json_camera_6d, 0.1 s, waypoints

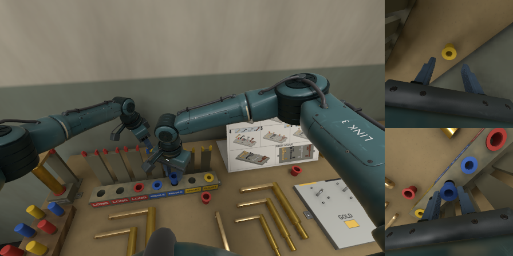R -63 161 548, 0 77 63, -91 -27 33, 34. L -199 64 688, 17 66 73, -63 -50 59, 54. Base. Camera 571, 0 -77 -64
{"right": {"position": [-0.063, 0.161, 0.548], "rotation": [-0.424, 0.574, -0.700, -0.906, -0.267, 0.329], "gripper": 0.034}, "left": {"position": [-0.199, 0.064, 0.688], "rotation": [-0.761, 0.559, -0.330, -0.628, -0.504, 0.594], "gripper": 0.054}, "base": [0.000, 0.000, 0.000]}

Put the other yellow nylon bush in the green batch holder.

{"right": {"position": [-0.063, 0.163, 0.552], "rotation": [-0.424, 0.575, -0.700, -0.906, -0.267, 0.329], "gripper": 0.000}, "left": {"position": [-0.198, 0.078, 0.697], "rotation": [-0.754, 0.564, -0.336, -0.636, -0.499, 0.589], "gripper": 0.054}, "base": [-0.001, 0.000, 0.000]}
